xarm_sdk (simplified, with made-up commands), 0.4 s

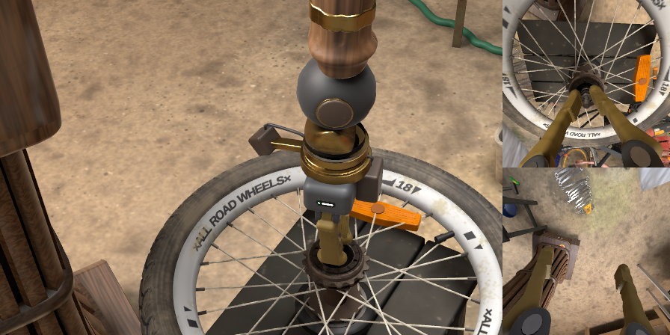R 475 -239 823, 0 0 -100, 0 -100 0, 100. L 325 374 636, 0 0 -100, -70 71 0, 14. Camera 826 40 1318, -66 32 -69, 48 87 -6
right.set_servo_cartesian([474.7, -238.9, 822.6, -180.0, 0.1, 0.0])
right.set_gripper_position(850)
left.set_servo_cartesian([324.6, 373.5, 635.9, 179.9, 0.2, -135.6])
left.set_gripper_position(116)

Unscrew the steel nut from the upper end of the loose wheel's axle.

right.set_servo_cartesian([474.8, -239.0, 822.8, -180.0, 0.1, 0.0])
left.set_servo_cartesian([324.1, 373.2, 634.7, 179.7, 0.1, -76.8])
left.set_gripper_position(0)
